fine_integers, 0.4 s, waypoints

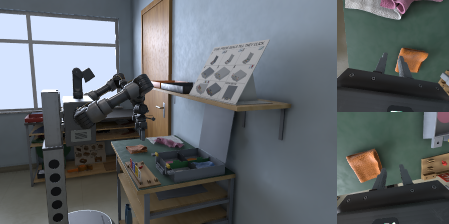R 446 -126 906, 1 -7 -100, -1 -100 7, 35. L 494 91 918, 10 -4 -99, -6 -100 4, 30. Base. Camera -53 -1699 1381, 40 90 -17, 91 -40 1
44644,-12645,90584,30697,-221,158,3542,49435,9085,91760,30959,-855,1546,3011,0,0,0

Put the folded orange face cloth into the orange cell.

43875,579,86165,29598,-227,218,3542,55320,21431,91456,30840,-800,3419,3011,-6,1,0
